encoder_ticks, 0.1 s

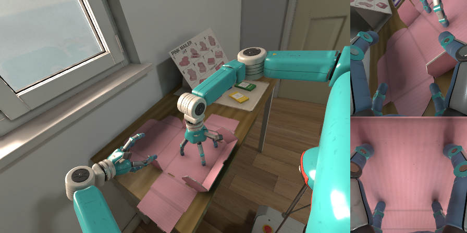R joints 95 24 -77 83 90 -86 33, 471 3 754, 1 0 -100, 71 70 1, 118, tips 0 -66 123, 66 0 123, 0 66 123, -66 0 123. L joints 63 37 -24 58 114 -82 18, 609 152 832, 0 -92 -38, -100 1 0, 106, tips 0 59 123, 59 0 123, 0 -60 124, -60 0 124. Torso joints 259. Base. Camera 205 341 1273, 57 -55 -61, -78 -59 -20
3134,2319,1172,2991,3071,1074,2428,118,0,-66,123,66,0,123,0,66,123,-66,0,123,2762,2469,1775,2706,3345,1121,2247,106,0,59,123,59,0,123,0,-60,124,-60,0,124,259,0,0,2048

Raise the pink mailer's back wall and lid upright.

3121,2312,1157,2985,3058,1085,2429,117,0,-65,123,63,0,124,0,67,123,-66,0,124,2791,2422,1789,2600,3363,1109,2186,112,0,63,123,62,0,123,0,-63,123,-63,0,123,258,0,0,2048
